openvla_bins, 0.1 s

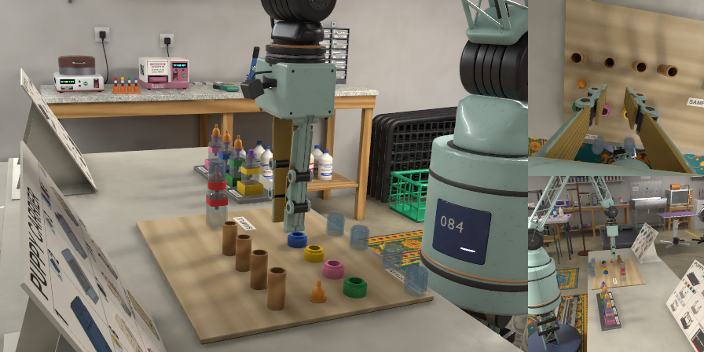R 39 58 917, -3 96 28, -38 -27 88, 36. Base. Camera 418, 3 -96 -26

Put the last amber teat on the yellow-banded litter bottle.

131 135 112 128 128 128 52 128 128 128
